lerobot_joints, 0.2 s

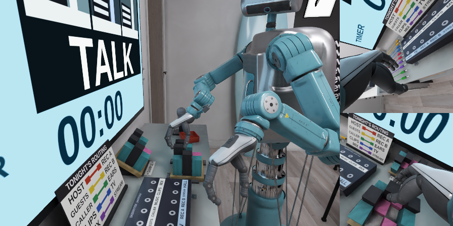R joints 64 -4 -93 88 19 -73 103, 419 176 116, -2 35 -94, 100 6 0, 33, tips 16 21 124, 21 70 125, 4 69 125. L joints -20 23 45 135 19 -87 -2, 266 541 165, -14 32 -94, -92 -40 0, 58, tips 15 -10 124, 21 -83 125, 4 -84 125. Torso joints 336. Base. Camera 344 987 482, 13 -95 -27, -99 -13 -1
{"right_j1.pos": 64.1, "right_j2.pos": -4.1, "right_j3.pos": -93.1, "right_j4.pos": 87.7, "right_j5.pos": 19.1, "right_j6.pos": -72.6, "right_j7.pos": 103.4, "right_grip.pos": 35, "right_thumb_x.pos": 16.1, "right_thumb_y.pos": 21.3, "right_thumb_z.pos": 124.3, "right_index_x.pos": 21.3, "right_index_y.pos": 69.7, "right_index_z.pos": 125.2, "right_middle_x.pos": 4.1, "right_middle_y.pos": 69.5, "right_middle_z.pos": 125.2, "left_j1.pos": -20.5, "left_j2.pos": 22.9, "left_j3.pos": 44.9, "left_j4.pos": 134.5, "left_j5.pos": 19.0, "left_j6.pos": -86.6, "left_j7.pos": -2.2, "left_grip.pos": 61, "left_thumb_x.pos": 15.3, "left_thumb_y.pos": -10.4, "left_thumb_z.pos": 124.4, "left_index_x.pos": 21.1, "left_index_y.pos": -83.5, "left_index_z.pos": 125.2, "left_middle_x.pos": 4.2, "left_middle_y.pos": -83.7, "left_middle_z.pos": 125.3, "t1.pos": 335.9, "forward.pos": 0.0, "left.pos": 0.0, "turn_left.pos": 0.0}

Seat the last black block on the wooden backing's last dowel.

{"right_j1.pos": 65.8, "right_j2.pos": -5.8, "right_j3.pos": -92.0, "right_j4.pos": 87.9, "right_j5.pos": 21.8, "right_j6.pos": -77.0, "right_j7.pos": 101.7, "right_grip.pos": 37, "right_thumb_x.pos": 16.1, "right_thumb_y.pos": 20.3, "right_thumb_z.pos": 124.3, "right_index_x.pos": 21.4, "right_index_y.pos": 71.1, "right_index_z.pos": 125.1, "right_middle_x.pos": 4.1, "right_middle_y.pos": 71.0, "right_middle_z.pos": 125.1, "left_j1.pos": -20.5, "left_j2.pos": 22.9, "left_j3.pos": 45.0, "left_j4.pos": 134.5, "left_j5.pos": 19.1, "left_j6.pos": -86.6, "left_j7.pos": -2.3, "left_grip.pos": 61, "left_thumb_x.pos": 15.4, "left_thumb_y.pos": -10.3, "left_thumb_z.pos": 124.4, "left_index_x.pos": 21.1, "left_index_y.pos": -83.9, "left_index_z.pos": 125.6, "left_middle_x.pos": 4.1, "left_middle_y.pos": -83.6, "left_middle_z.pos": 125.3, "t1.pos": 335.9, "forward.pos": 0.0, "left.pos": 0.0, "turn_left.pos": 0.0}
